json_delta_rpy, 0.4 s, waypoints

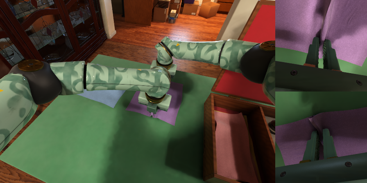R 657 -176 15, 15 -7 -99, -41 -91 0, 9. L 488 -104 15, 15 -6 -99, -43 -91 -1, 10. Base. Head -6 49. Camera 188 -8 488, 66 -6 -75, -10 -100 0

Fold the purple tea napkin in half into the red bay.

{"right": {"position": {"x": 0.4, "y": -1.1, "z": 12.1}, "rotation": {"roll": -0.1, "pitch": 0.1, "yaw": 0.0}, "grip": 0.05}, "left": {"position": {"x": 0.2, "y": 0.0, "z": 12.0}, "rotation": {"roll": 0.1, "pitch": 0.0, "yaw": 0.0}, "grip": 0.06}}
